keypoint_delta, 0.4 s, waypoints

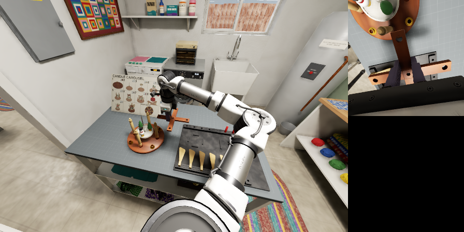R -29 438 486, 1 100 3, 21 -3 98, 23. Base. Camera 1441, 0 66 75, 100 0 0

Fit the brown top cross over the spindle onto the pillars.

R358453505504498517494501472
